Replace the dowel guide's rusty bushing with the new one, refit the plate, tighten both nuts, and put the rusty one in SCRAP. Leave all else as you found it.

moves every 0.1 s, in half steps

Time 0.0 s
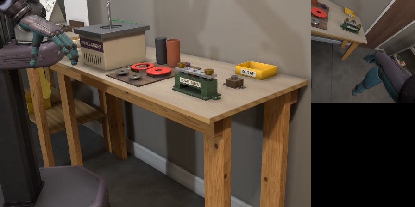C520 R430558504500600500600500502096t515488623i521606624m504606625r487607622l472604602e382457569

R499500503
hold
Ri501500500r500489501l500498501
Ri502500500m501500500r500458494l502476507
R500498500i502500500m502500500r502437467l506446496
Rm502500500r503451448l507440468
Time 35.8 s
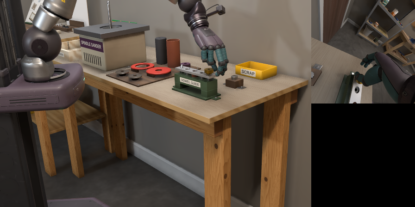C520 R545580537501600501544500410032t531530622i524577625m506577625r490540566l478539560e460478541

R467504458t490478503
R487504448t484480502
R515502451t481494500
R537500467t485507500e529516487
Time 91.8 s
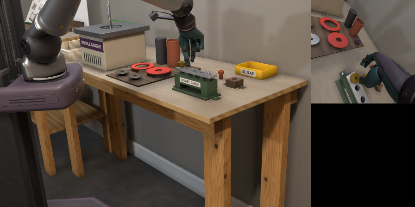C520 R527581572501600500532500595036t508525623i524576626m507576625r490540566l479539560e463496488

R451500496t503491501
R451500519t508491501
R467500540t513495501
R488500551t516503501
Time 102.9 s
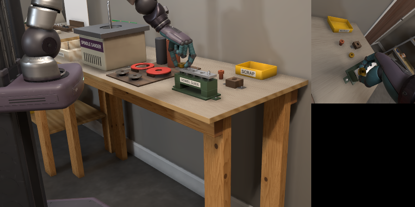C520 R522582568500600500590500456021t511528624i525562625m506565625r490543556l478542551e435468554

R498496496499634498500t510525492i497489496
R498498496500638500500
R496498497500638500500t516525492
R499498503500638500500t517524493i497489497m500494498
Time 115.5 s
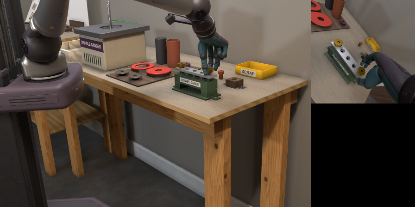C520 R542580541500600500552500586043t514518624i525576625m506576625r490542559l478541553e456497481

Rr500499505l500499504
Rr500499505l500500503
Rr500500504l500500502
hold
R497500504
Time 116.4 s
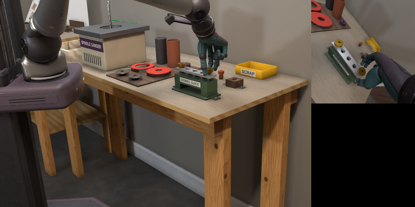C520 R542580541500600500551500586045t515517624i524577625m506576625r490540566l479540559e456496481

R498500557
R506500569
R516500561
R533498542t500508499
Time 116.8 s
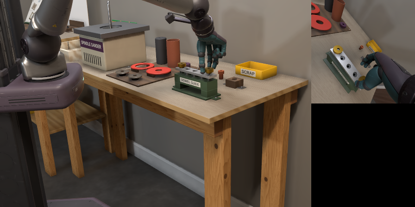C520 R542581550500600500552500586052t518509625i524577625m506576625r490540566l479540559e460495485

R546498519t497511499
R546498489t495509499
R539498466t492506499
R516500453t493501500
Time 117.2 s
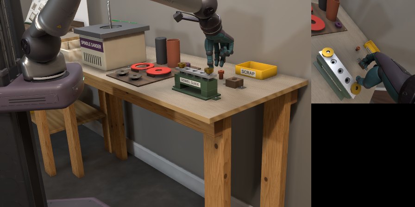C520 R549581551500600500552500586038t517523623i524577625m506576625r490540566l479540559e465498488

R492500450t494497501e483512471
R468500465t497495501e469500471
R452500482t500493501
R450500508t503492501
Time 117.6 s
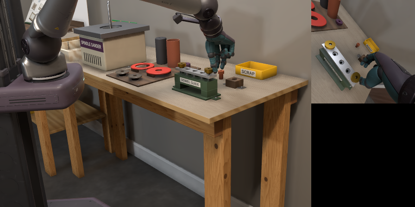C520 R547581545501600500552500586039t507522623i524577625m506576625r490540566l479540559e461498483

R458500531t507493501
R478500548t512497501
R501500554t514504501
R527500542t512512501
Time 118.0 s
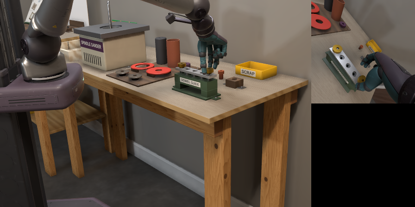C520 R543581549500600500551500586058t515504624i524577625m506576625r490540566l479540559e460496485

R543498523t505516500
R546500494t499515500
R538500469t495510499
R516500453t493504500
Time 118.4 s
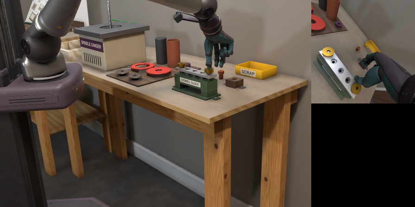C520 R549581551500600500552500586038t524524624i524577625m506576625r490540566l479540559e465498487

R493500452t492499500
R469500462t492494501
R453502479t494488501
R448502504t499483502
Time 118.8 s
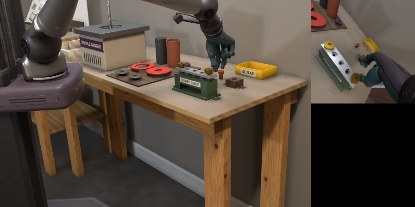C520 R548581545501600500552500586029t509532622i524577625m506576625r490540566l479540559e461498484

R453502527t505480503
R471502544t513482503
R496500554t519493502
R525500543t517505501
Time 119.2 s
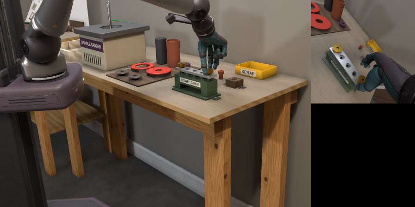C520 R543581549500600500551500586060t513502624i524577625m506576625r490540566l479540559e460496485

R543500523t509512501
R545500492t502515500
R539498471t497514500
R519500454t494509500
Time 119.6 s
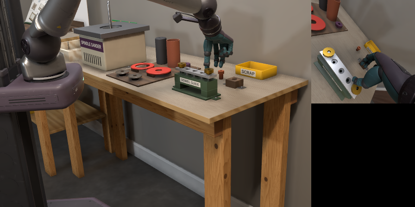C520 R548581552500600500552500586046t529515624i524577625m506576625r490540566l479540559e465498488

R496500448t491502500
R469502458t489495501
R453504475t487487502
R450504499t488479503
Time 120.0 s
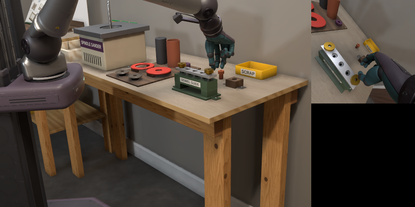C520 R548581547501600500552500586023t519538620i524577625m506576625r490540566l479540559e461498485

R456506519t492471505
R474506529t498464505
R497508533t501461505e519504515
R524510521t503461503
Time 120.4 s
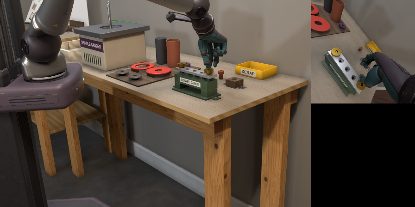C520 R543580552501600500551500586033t511528622i524577625m506576625r490540566l479540559e460495486

R539508505t503465500
R542506481t501471498
R534506457t496477498
R515506443t492481498
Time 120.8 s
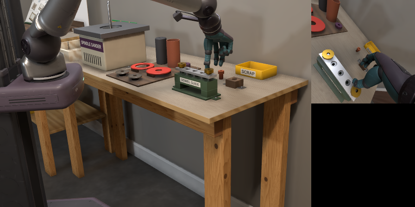C520 R549580553500600500552500586050t528512624i524577625m506576625r490540566l479540559e465498488

R495506433t487482499
R466508430t483479498
R445508432t480473499
R450508443t477465499
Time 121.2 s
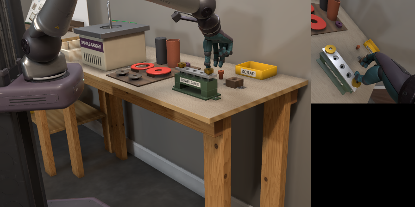C520 R546580548500600501552499585028t530533621i524577625m506576625r490540566l479540559e460497484

Rt476463501
Rt475480498
Rt500511501
R495498503t508517502
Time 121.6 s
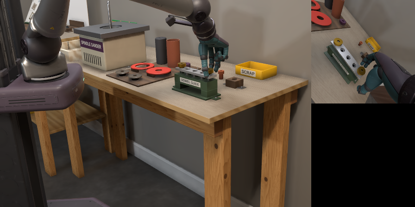C520 R543582541500600500552500585062t505500622i524577625m506576625r490540566l479540559e457497481

Rt509515501
Rt505508500
hold
hold
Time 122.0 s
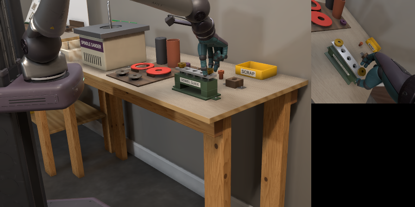C520 R542581541500600500552500586044t515517624i524577625m506576625r490540566l479540559e457497481

hold
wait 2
R497498529
R498496553
R506496567
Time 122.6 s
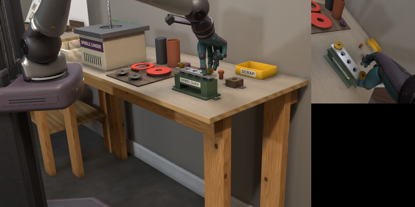C520 R542581546500600500552500586049t514513624i524577625m506576625r490540566l479540559e458496483

R515498560
R531498542t500508500
R547498521t497511500
R547500491t495509500
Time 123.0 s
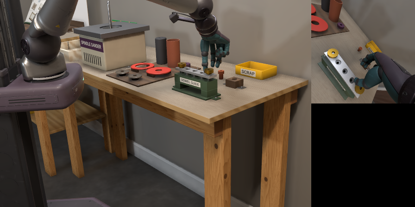C520 R545581553500600500552500586046t522515625i524577625m506576625r490540566l479540559e463496487

R540500468t491507499
R515500454t492501499
R490500451500500500500t494498500
R468500465t497495500
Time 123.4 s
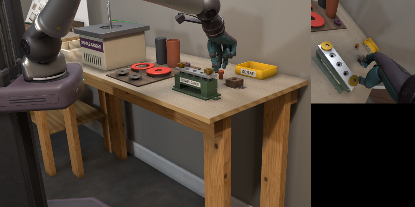C520 R550581546500600500552500586036t510525623i524577625m506576625r490540566l479540559e464499486

R452500482t500493501
R452500507t503491501
R458500531t507492501
R478500548t512497501
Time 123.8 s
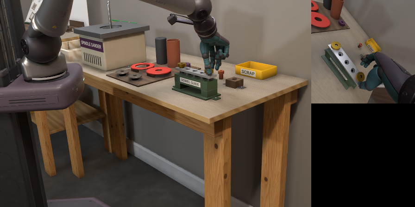C520 R543581546500600500552500586053t506509623i524577625m506576625r490540566l479540559e459496484

R501498554t514503501
R527498543t512511501
R543498523t505515500
R546498494t499515500
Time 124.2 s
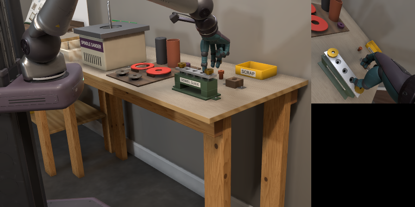C520 R547581552500600500552500586046t525516624i524577625m506576625r490540566l479540559e463496488

R539498471t495510500e518528486
R515500456t493505500
R493500452t491499500
R469500462t491494500
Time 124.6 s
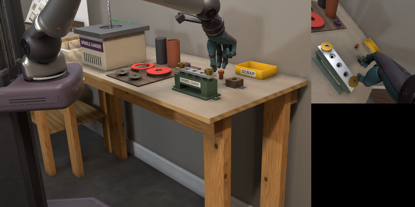C520 R550581547500600500552500585029t516532622i524577625m506576625r490540566l479540559e464499485

R453500479t493488501
R448502504t498483502
R452502520t504480503
R464502501t512481503
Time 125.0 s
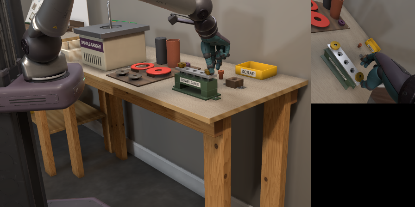C520 R544581545500600500552500586049t502512623i524577625m506576625r490540566l479540559e459497483

R480500474t518491502
R495500464t514500501
R499500471t503505500
Rt498508500
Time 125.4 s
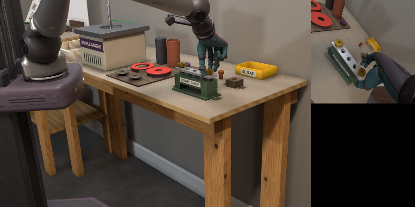C520 R542581542500600500552500586050t518512624i524577625m506576625r490540566l479540559e457497481

hold
Rt498504500
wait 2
Rt500501500
Rt501510498i500495499m500495499r500500499
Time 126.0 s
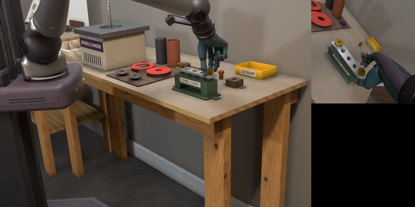C520 R542581541500600500552500586044t515517624i524577625m506576625r490540566l479540559e457497481

R500498500t500504500i500496500m500496500r499500500
Rt501512498i500494499m500495499r500500499
Rt499498501i500499501m500500501r500500501
Rt500510498i500495499m500495499r500500499l500500499
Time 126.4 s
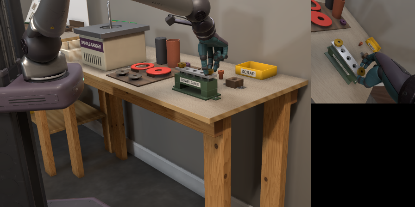C520 R542581541500600500552500586032t515524624i524571625m506572625r490540566l479540559e457497481

R498498501500482500500t499495501i500501501m500501501r500500501l500499501
R498498501500452500500t500496501
R498498501500422500500t500494501l500500501
R498500501500402500500t500498500i500501500
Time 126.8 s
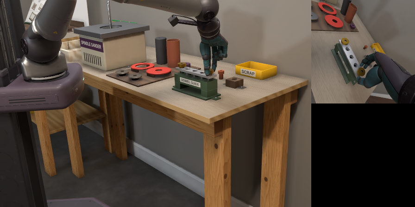C520 R542581541500600500527500596036t515521625i524572626m506572625r490540567l479539560e460503478

R497500499500412500500
R497500499500442500500t500501500
hold
hold
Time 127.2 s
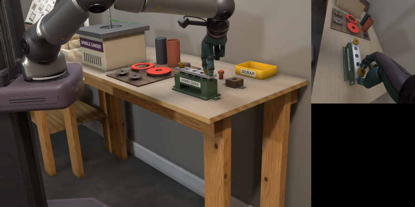C520 R542581541500600500495500600036t515521624i524572625m506572625r490540567l478539560e468512479

hold
hold
Rt500505500i500495500m500495500
hold
Rt500505500i500495500m500495500
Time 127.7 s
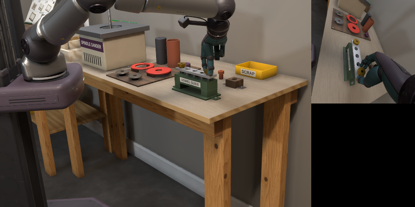C520 R542581541500600500494500600029t515525625i524568625m506568625r490540567l478539560e469512479

Rt500505500i500495500m500495500
Rt500507498i500497499m500497499r500500499
Rt502521493i499490497m500491496r500500497l500500498
Rt504534486i498484494m500485493l501500497
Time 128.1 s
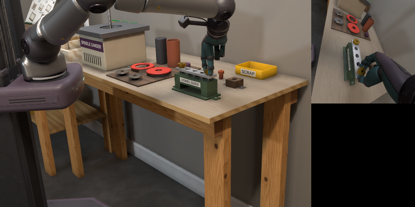C520 R542581541500600500494500600023t515527624i524566625m506566625r490540565l478539559e469512479

Rt504536484i497482493m499484492r500500497
Rt504534486i497482494m499484493r500500497l501501497
Rt504530488i497484495m499486494r500500497
Rt504526491i498486496m500489496r500500497l500500498
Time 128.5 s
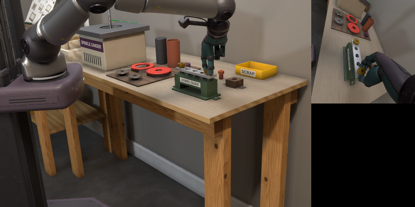C520 R542581541500600500494500600021t514529624i523566625m505564624r490540561l479540555e468512479

Rt504525491r500500497l500500498
R498498501500512500500t504524492i498487496m501490496l500500498
R498498501500536500500t504523492r500501497l500501498
R498498501500568500500t504524492m500490496l500501498
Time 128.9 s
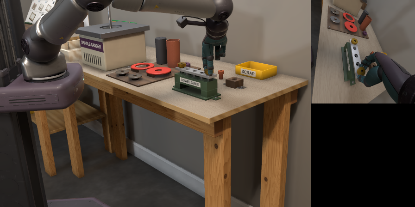C520 R542581541500600499505501600022t515528624i523566625m506565625r490540558l479541553e467511478

R496498502500598500500t503522493i499488497m499491497
R496498502502622499500t503525491i498487496m499490496r500501499l500501499
R496498502502634499500t503523492i498488496l500501499
R496500502501630497500t504526491i498487496r499501499
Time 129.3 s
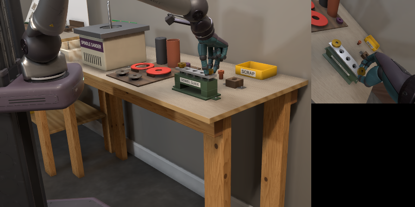C520 R542581541499600500565501576022t514528624i523565625m505564625r490541557l478542551e456494483

R498500501499618498500t505528490i498486496m500489496r499501499
R498498501499606498500t506529489i498486495m500488495r500502499e471396678
R498498501501592497500
R498496501500580496500r500501500e485446657
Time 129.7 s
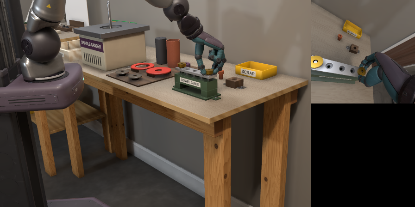C520 R542582541499600500594501533021t513528624i524564625m505564624r490543556l478542551e451476509

R498496501501570497500t507529489
R499496503499564498500t508530488i498485495
R501496502499562498500
R501496502497566499500
